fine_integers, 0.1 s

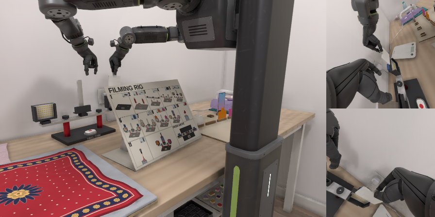R 609 87 291, -2 8 -100, 100 0 -3, 0, tips 13 31 104, 14 42 105, 5 37 55, -8 35 49, -18 34 44. L 571 228 299, 3 0 -100, -53 85 -1, 33, tips 12 -8 105, 13 -71 105, 5 -37 62, -8 -34 55, -18 -33 50. Base. Camera -388 673 356, 71 -67 -22, -68 -73 1
60888,8726,29130,-21730,-21629,-607,0,1275,3080,10445,1440,4155,10502,536,3683,5537,-846,3538,4877,-1819,3433,4414,57091,22756,29893,-8547,29925,-76,3338,1249,-763,10471,1252,-7069,10549,522,-3653,6200,-794,-3352,5533,-1784,-3291,5022,0,0,0

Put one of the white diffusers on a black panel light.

61142,9488,27413,-21750,-21634,-754,0,1447,3966,10159,1518,3665,10307,534,3685,5528,-853,3555,4876,-1791,3437,4403,56259,24287,30772,-9432,29924,-119,3384,1255,-731,10470,1256,-7016,10547,523,-3647,6131,-795,-3354,5539,-1786,-3314,4997,-6,-7,1
